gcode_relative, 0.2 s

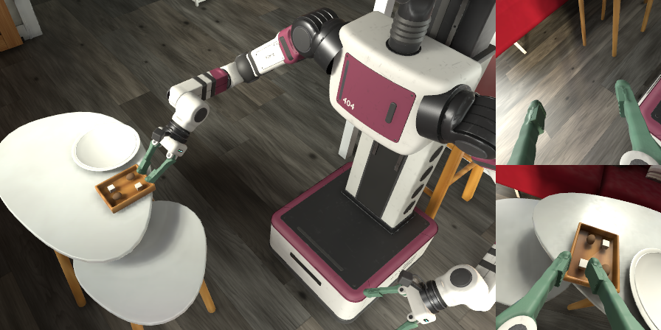R 507 -348 531, 80 5 -60, 7 -100 2, 23. L 284 269 428, 65 -43 -63, -58 -81 -5, 100. Camera 758 378 1392, -42 -51 -75, -78 63 1

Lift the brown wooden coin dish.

T1 G91 G1 X25.1 Y9.4 Z9.4 A0.3 B-0.4 C-2.1 S22.7
